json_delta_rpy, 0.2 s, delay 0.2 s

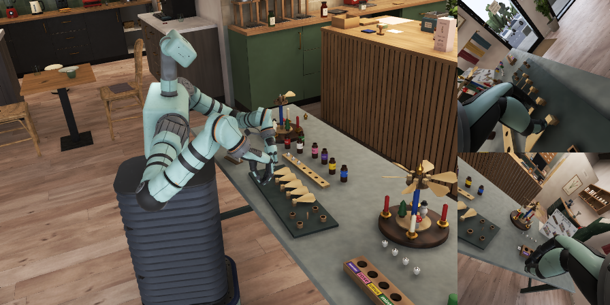R 320 -546 311, 0 1 -100, 100 -8 0, 0, tips 12 36 104, 18 44 105, 3 41 105. L 421 -47 78, 0 0 -100, -22 98 0, 15, tips 12 -20 105, 13 -59 105, 6 -36 62. Base. Camera 207 -1564 928, 3 89 -45, 99 -8 -10

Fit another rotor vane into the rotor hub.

{"left": {"position": {"x": -0.1, "y": 0.8, "z": -11.3}, "rotation": {"roll": 0.1, "pitch": 0.1, "yaw": -0.5}, "grip": 0.08, "thumb": {"thumb_x": 0.5, "thumb_y": -2.6, "thumb_z": -0.5}, "index": {"index_x": 0.5, "index_y": 4.0, "index_z": -0.5}}}
